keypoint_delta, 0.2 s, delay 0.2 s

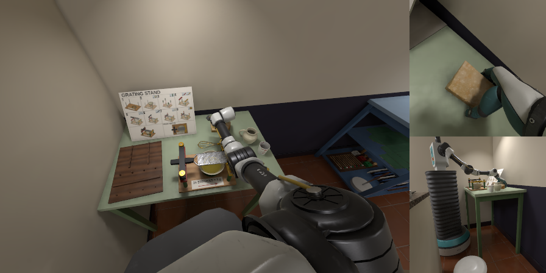R 115 668 670, 8 100 0, -6 0 100, 80, tips 15 -1 124, 21 93 125, 4 95 125, -13 97 122, -28 95 107. Base. Head -26 49. Camera 1548, 0 75 66, 100 0 0

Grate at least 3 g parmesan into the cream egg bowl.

R500500500499500515501500485t500508500i500490500m500492500r500493500l500493502 B500500500
